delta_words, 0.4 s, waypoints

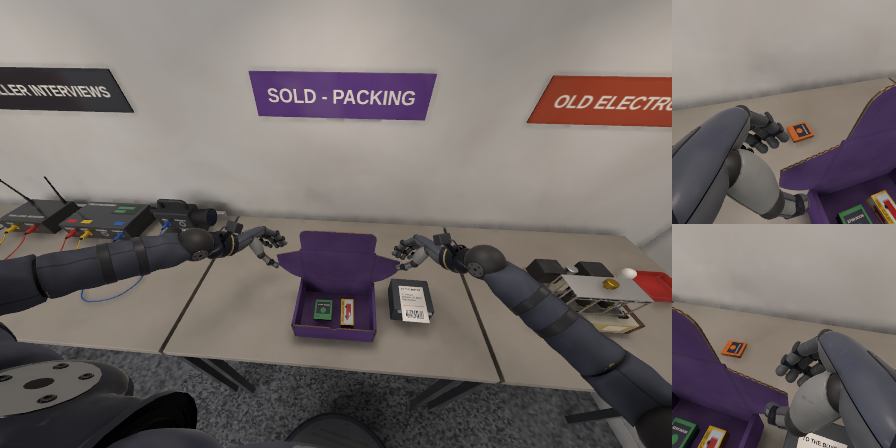R 179 519 391, -63 77 4, 7 0 100, 32, tips 15 23 124, 21 70 125, 4 70 125, -13 70 122, -28 72 109. L -168 518 416, 63 78 -5, -8 -1 -100, 64, tips 15 -6 125, 21 -85 125, 4 -85 125, -13 -86 122, -28 -85 109. Base. Camera 728, 0 69 72, 100 0 0

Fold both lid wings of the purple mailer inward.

R left 26 down 8 away 2 tipaway 0 close 13t500506500i500492500m500492500r500492500l500492500 L right 26 down 8 near 2 tipaway 0 close 13t500495500i500508500m500508500r500508500l500508500 B500500500
